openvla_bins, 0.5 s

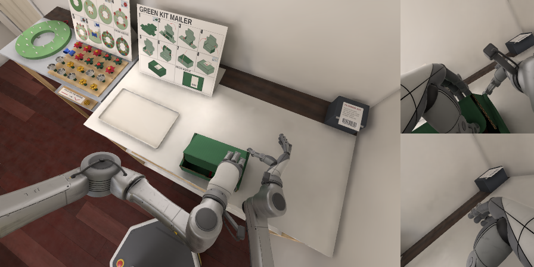R 253 37 692, -29 -65 70, 94 -32 10, 104, tips 8 -16 130, 25 118 131, 6 119 132, -12 119 129. L 114 125 596, 27 4 96, -34 94 5, 48, tips 14 -20 134, 25 -84 136, 7 -84 135, -11 -84 132. Base. Camera 728, -4 -41 -91

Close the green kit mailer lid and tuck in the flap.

128 128 128 128 128 128 255 128 127 128 128 128 128 128 128 128 128 128 128 127 137 141 128 128 128 91 128 129 128 128 128 128 128 128 128 128 128 128 128 128 128
